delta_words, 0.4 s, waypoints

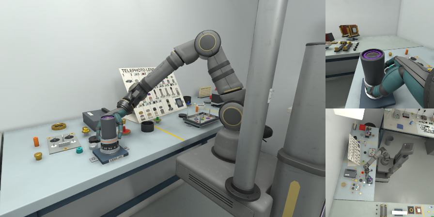R -175 252 537, 13 70 -70, -99 1 -17, 34, tips 14 7 104, 13 69 105, 5 38 52. Base. Camera 314, 0 27 96, 100 -2 0

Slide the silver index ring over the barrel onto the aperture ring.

R down 10 away 1 tipaway 0 close 15t500514499i501486498m500500500 B500500500
